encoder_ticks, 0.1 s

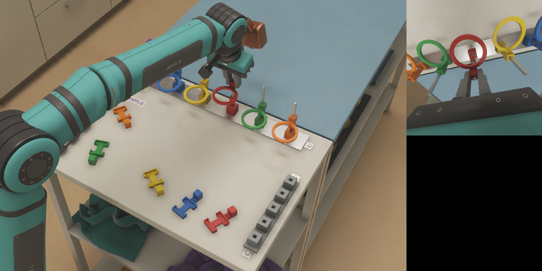R joints -9 10 88 3 68 -13, 802 131 124, 24 9 -97, -36 93 0, 16. Camera 101 -671 1089, 40 54 -74, 80 -60 -1
1944,2157,3046,2084,2823,1903,16

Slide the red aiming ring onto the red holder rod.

1944,2159,3082,2085,2785,1901,10
